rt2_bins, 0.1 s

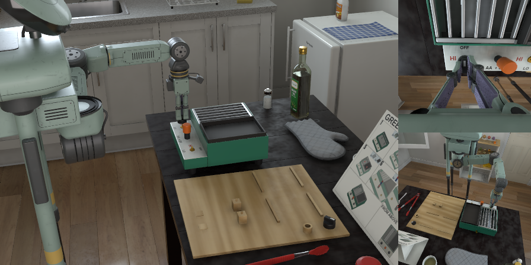R 613 376 125, 0 0 -100, -10 -99 0, 11. Base. Camera 150 -1312 939, 27 85 -45, 95 -31 -4

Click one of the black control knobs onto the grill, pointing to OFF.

0 129 128 125 128 128 127 254 128 128 128
